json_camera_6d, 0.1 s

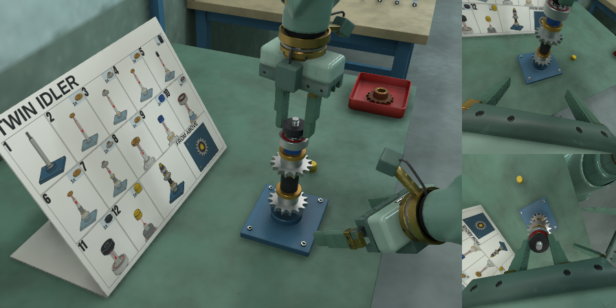R 98 -46 747, -1 80 60, 81 35 -47, 37. L 177 98 722, -47 16 87, 80 -36 49, 110. Base. Camera 610, 0 -80 -60
{"right": {"position": [0.098, -0.046, 0.747], "rotation": [0.587, -0.479, 0.652, 0.809, 0.354, -0.468], "gripper": 0.037}, "left": {"position": [0.177, 0.098, 0.722], "rotation": [-0.388, -0.921, -0.043, 0.795, -0.358, 0.489], "gripper": 0.110}, "base": [0.000, 0.000, 0.000]}

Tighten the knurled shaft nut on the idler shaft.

{"right": {"position": [0.098, -0.047, 0.747], "rotation": [0.590, -0.476, 0.652, 0.807, 0.356, -0.471], "gripper": 0.024}, "left": {"position": [0.177, 0.098, 0.722], "rotation": [-0.388, -0.921, -0.043, 0.795, -0.358, 0.489], "gripper": 0.110}, "base": [0.000, 0.000, 0.000]}
